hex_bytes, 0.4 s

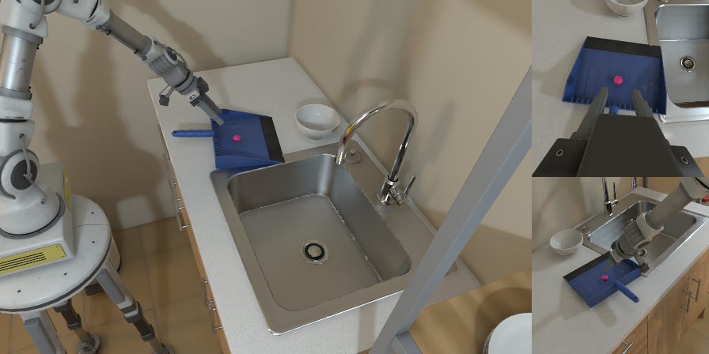R -116 741 992, 56 82 13, 22 1 -98, 42. Camera 1768, 3 71 70, 100 -4 0

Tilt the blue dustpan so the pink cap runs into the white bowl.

5417B59E37B67FC847727
